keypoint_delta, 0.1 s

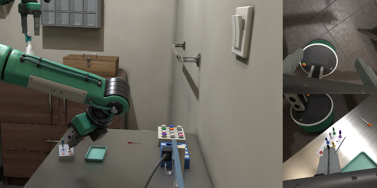R -171 343 834, -56 73 38, 56 0 83, 1. L -475 85 1427, 0 100 0, 68 0 -74, 110. Camera 392, 1 23 97, 100 -4 0

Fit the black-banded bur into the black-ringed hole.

R499503500502499503497499496 L500500500500500500500500500
